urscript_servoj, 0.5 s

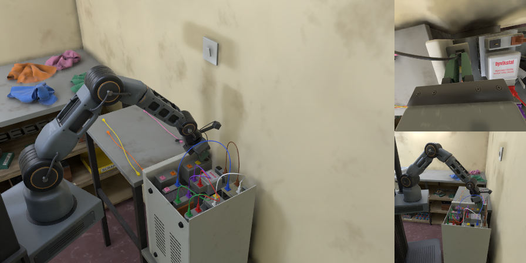R joints 26 39 96 9 21 -14, 574 -244 78, 40 -14 -90, -34 -94 -1, 9. Torso joints 533. Camera -425 -899 968, 69 47 -55, 57 -82 1
servoj([0.4613, 0.6763, 1.6721, 0.1542, 0.3608, -0.2417])
rq_move(230)
set_torso([0.533])

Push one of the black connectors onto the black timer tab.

servoj([0.4564, 0.7113, 1.5983, 0.0754, 0.5040, -0.1645])
rq_move(234)
